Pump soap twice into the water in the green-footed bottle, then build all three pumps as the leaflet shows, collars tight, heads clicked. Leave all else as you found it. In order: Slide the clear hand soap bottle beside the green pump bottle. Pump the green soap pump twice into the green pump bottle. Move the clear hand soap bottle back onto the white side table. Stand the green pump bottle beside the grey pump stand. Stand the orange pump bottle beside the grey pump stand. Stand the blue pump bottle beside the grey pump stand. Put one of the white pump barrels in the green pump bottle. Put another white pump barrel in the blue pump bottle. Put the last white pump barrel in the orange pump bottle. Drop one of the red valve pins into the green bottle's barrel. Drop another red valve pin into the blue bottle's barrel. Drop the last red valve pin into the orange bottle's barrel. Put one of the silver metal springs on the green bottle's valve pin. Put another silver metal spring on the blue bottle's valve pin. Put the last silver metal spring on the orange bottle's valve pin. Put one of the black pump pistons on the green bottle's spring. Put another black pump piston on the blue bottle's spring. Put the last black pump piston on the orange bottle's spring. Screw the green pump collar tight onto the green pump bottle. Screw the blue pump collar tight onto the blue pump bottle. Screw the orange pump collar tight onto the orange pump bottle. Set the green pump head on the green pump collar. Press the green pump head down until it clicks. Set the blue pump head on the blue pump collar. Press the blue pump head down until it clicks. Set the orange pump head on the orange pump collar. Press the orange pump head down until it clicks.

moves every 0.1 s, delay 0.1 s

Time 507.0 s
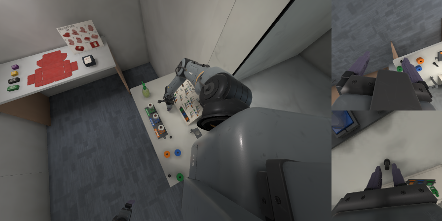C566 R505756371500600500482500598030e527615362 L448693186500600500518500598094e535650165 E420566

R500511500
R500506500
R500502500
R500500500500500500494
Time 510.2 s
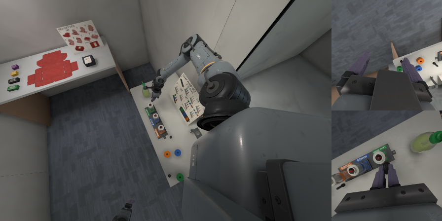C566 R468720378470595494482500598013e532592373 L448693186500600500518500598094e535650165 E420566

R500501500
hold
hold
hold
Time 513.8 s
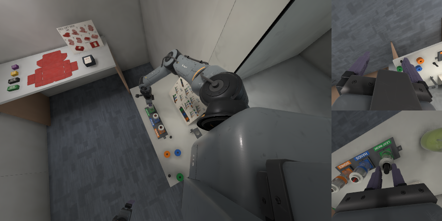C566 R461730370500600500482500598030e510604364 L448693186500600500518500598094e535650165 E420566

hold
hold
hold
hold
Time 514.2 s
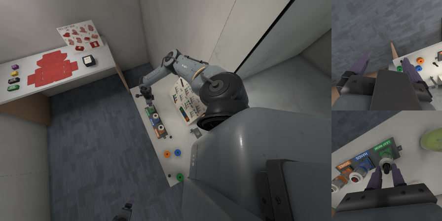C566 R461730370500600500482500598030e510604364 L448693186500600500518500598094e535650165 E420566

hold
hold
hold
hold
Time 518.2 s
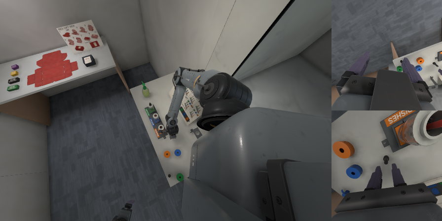C566 R510747301500600500482500598030e522622356 L448693186500600500518500598094e535650165 E420566

R499519497
R499517499
R499515500
R500513500500500500495
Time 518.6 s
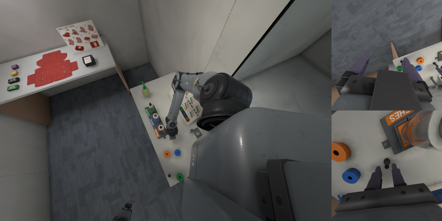C566 R509754300500600500482500598030e521626351 L448693186500600500518500598094e535650165 E420566

R500511500
R500510500
R500506500
R500502500
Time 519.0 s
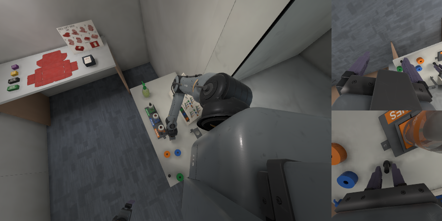C566 R509760300500600500482500598025e521630348 L448693186500600500518500598094e535650165 E420566

R500500500500500500495
hold
R500500500500500500495
hold
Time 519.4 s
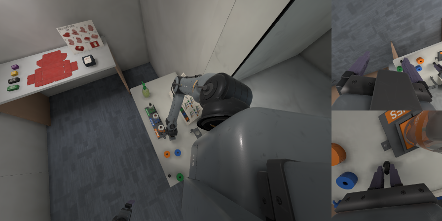C566 R509760300500600500482500598020e521630348 L448693186500600500518500598094e535650165 E420566

R500500500500500500495
hold
hold
hold
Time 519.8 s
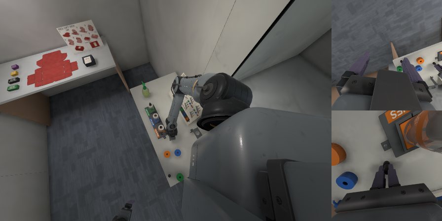C566 R509760300500600500482500598013e521630348 L448693186500600500518500598094e535650165 E420566

R500500500500500500496
hold
hold
hold
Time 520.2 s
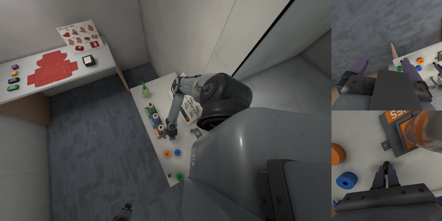C566 R509760300500600500482500598013e521630348 L448693186500600500518500598094e535650165 E420566

hold
hold
hold
hold
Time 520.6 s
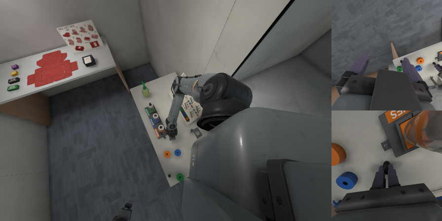C566 R509760300500600500482500598013e521630348 L448693186500600500518500598094e535650165 E420566

hold
hold
hold
R500498500
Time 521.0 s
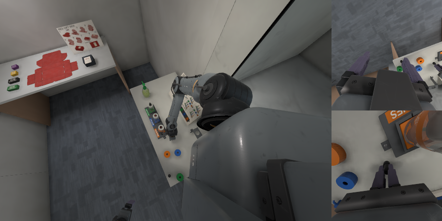C566 R509760300500600500482500598013e521630348 L448693186500600500518500598094e535650165 E420566

R500490500
R499480501
R496471505500500501500
R493465509500500502500
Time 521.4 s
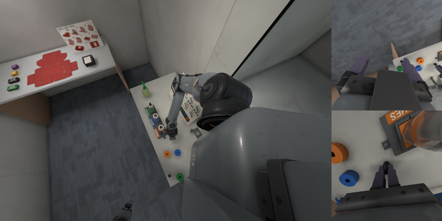C566 R509756300500600500482500598013e521627351 L448693186500600500518500598094e535650165 E420566

R490461514499500503500
R488459517499500504500
R487460518499500504500
R487462517499500504500
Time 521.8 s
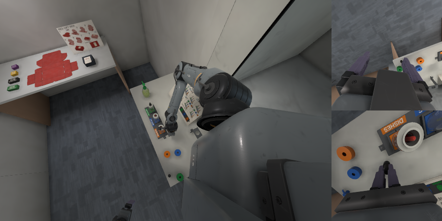C566 R505739306495600499482500598013e525615361 L448693186500600500518500598094e535650165 E420566

R487467517499500504500
R487473519499500504500
R484480522499500505500
R480485526499500507500
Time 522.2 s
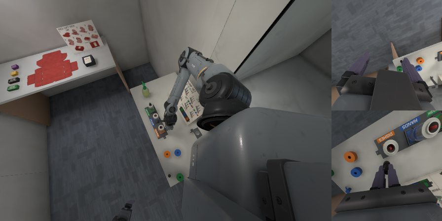C566 R499724314489599498482500598013e530602369 L448693186500600500518500598094e535650165 E420566

R476489532499500508500
R474493536498500508500
R475495533498500508500
R479496528499500507500
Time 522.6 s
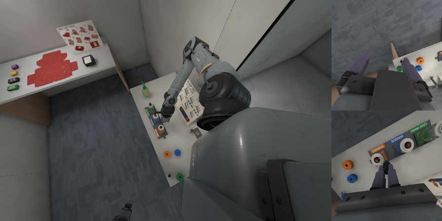C566 R489719327478598495482501598013e535594373 L448693186500600500518500598094e535650165 E420566

R485499520499500505500
R490501513499500503500
R495504506500500502500
R498506502
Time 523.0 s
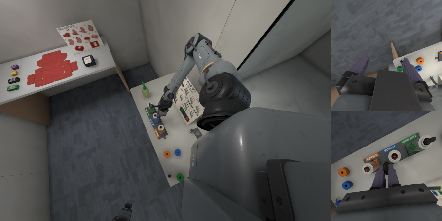C566 R482718337470595494482501598013e537591374 L448693186500600500518500598094e535650165 E420566

R500506500
R500504500
R501503500
R501502500
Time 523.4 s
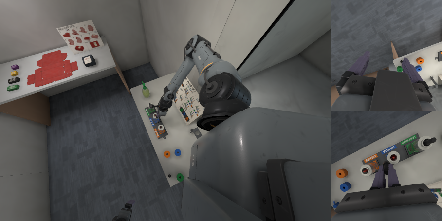C566 R481720338470595494482500598013e536593373 L448693186500600500518500598094e535650165 E420566

R500501501
hold
R500500500
hold
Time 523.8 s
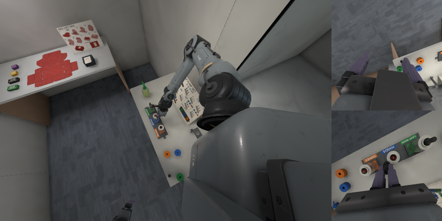C566 R482721338470595494482500598013e536593373 L448693186500600500518500598094e535650165 E420566

hold
hold
hold
hold
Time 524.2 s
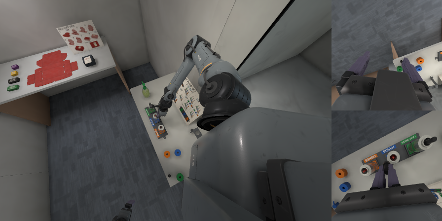C566 R482721338470595494482500598013e536593373 L448693186500600500518500598094e535650165 E420566

R499501501
R494502506e494499500
R489503511
R488503512
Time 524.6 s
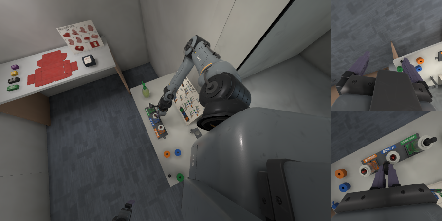C566 R480721340470595494482500598013e534593373 L448693186500600500518500598094e535650165 E420566

R491504510
R493505506
R496507503
R499507501
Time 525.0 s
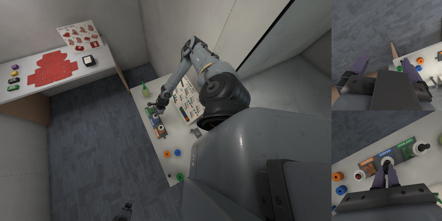C566 R476723343470595494482500598013e532594373 L448693186500600500518500598094e535650165 E420566

R500505500
R501503500
R502501500500500499500
R501501500501500495500
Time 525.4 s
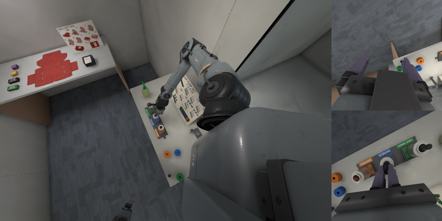C566 R476726343470595494482500598013e531596372 L448693186500600500518500598094e535650165 E420566

R498502500502500491500
R496502499502500487500
R496502499503500486500
R497500500502500491500
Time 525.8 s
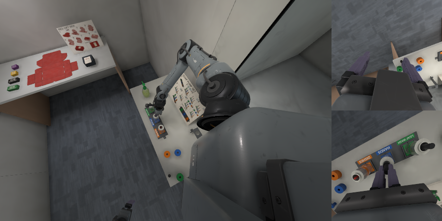C566 R476727343482598496482501598013e527597371 L448693186500600500518500598094e535650165 E420566

R499500500
hold
hold
hold
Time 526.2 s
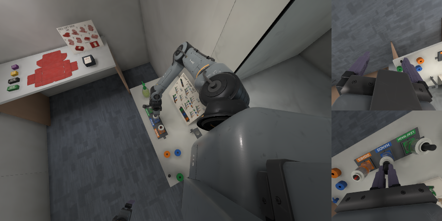C566 R475727343490599498482501598013e523599370 L448693186500600500518500598094e535650165 E420566

R499503500501500497500
R498507500501500494500
R497507499501500493500
R498506500501500494517
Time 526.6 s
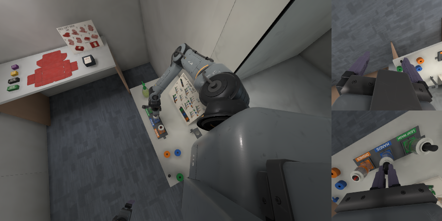C566 R474729343496600499482501598013e518601368 L448693186500600500518500598094e535650165 E420566

R499504500501500496500
hold
hold
hold
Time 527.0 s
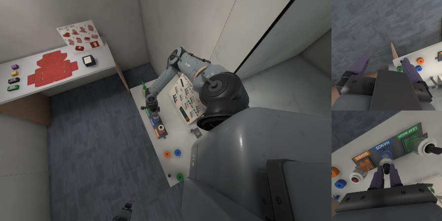C566 R474730343501600500482501598027e516603367 L448693186500600500518500598094e535650165 E420566

hold
hold
hold
hold
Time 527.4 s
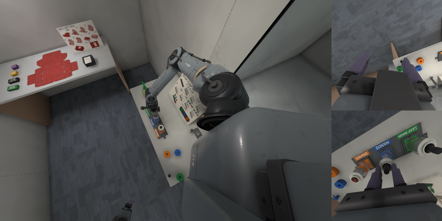C566 R474730343501600500482500598030e516603367 L448693186500600500518500598094e535650165 E420566

hold
hold
hold
hold
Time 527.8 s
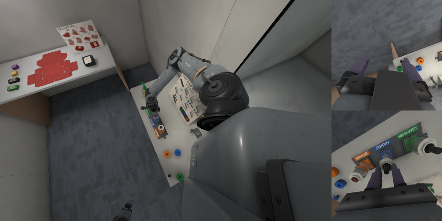C566 R474730343501600500482500598030e516603367 L448693186500600500518500598094e535650165 E420566

hold
hold
hold
hold
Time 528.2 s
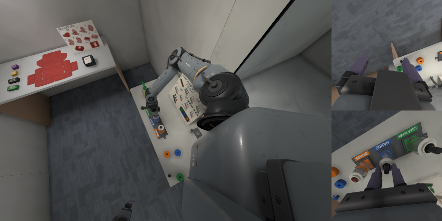C566 R474730343501600500482500598030e516603367 L448693186500600500518500598094e535650165 E420566

hold
R500489500
R500479499
R500477496
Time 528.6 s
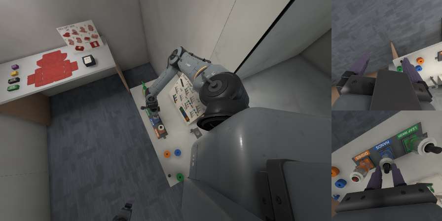C566 R474728343501600500482501598030e517602367 L448693186500600500518500598094e535650165 E420566

R502481490
R505491483
R506500477
R508506467
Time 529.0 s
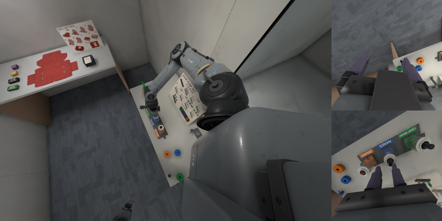C566 R475720339500600500482500598030e519598369 L448693186500600500518500598094e535650165 E420566

R510509458
R512511453
R513512450e486520486
R514512449e485522483
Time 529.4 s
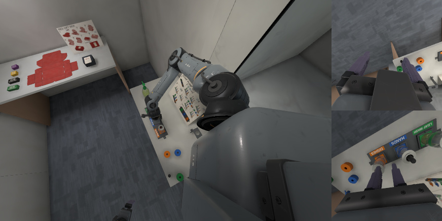C566 R479724321501600500482500598030e516604366 L448693186500600500518500598094e535650165 E420566

R512511449e486524480
R513511450e487525477
R513511450e487526475
R513512449
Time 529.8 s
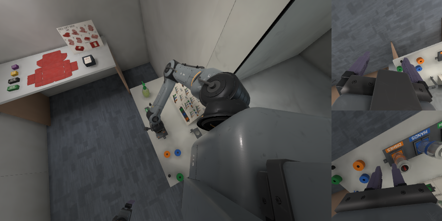C566 R485729299501600500482500598030e509615357 L448693186500600500518500598094e535650165 E420566

R513512449
R513511450
R513511450
R512511450
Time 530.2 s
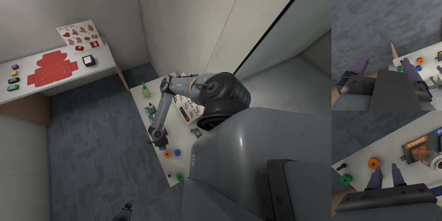C566 R491734276501600500482500598030e504627343 L448693186500600500518500598094e535650165 E420566

R513512450
R513512449
R513511449
R513511450500500501500
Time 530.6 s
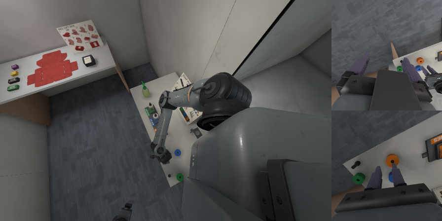C566 R497740250501600500482500598030e502640320 L448693186500600500518500598094e535650165 E420566

R513511451
R512510453
R510509458
R508506468
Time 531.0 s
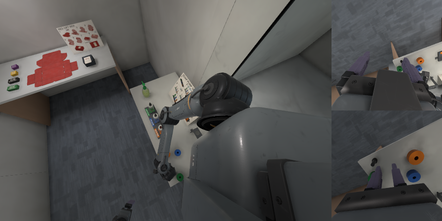C566 R502745229500600500482500598030e504645300 L448693186500600500518500598094e535650165 E420566

R505502478
R502502489
R501502497
R501502501
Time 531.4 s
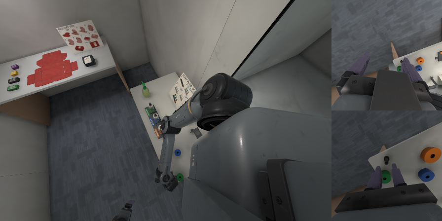C566 R504746221500600500482500598030e504646294 L448693186500600500518500598094e535650165 E420566

hold
hold
hold
hold
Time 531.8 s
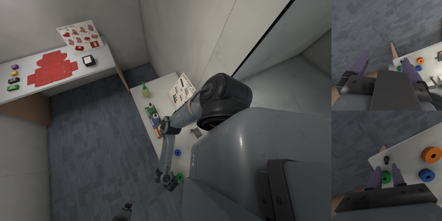C566 R505747221500600500482500598030e505646294 L448693186500600500518500598094e535650165 E420566

hold
hold
hold
R500509500
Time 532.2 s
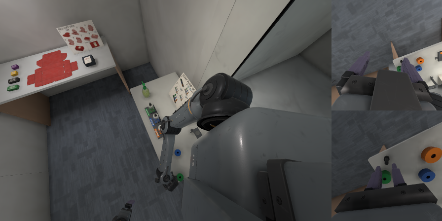C566 R505747221500600500482500598030e505646294 L448693186500600500518500598094e535650165 E420566

R499518499
R499519499
R499516499
R500514500
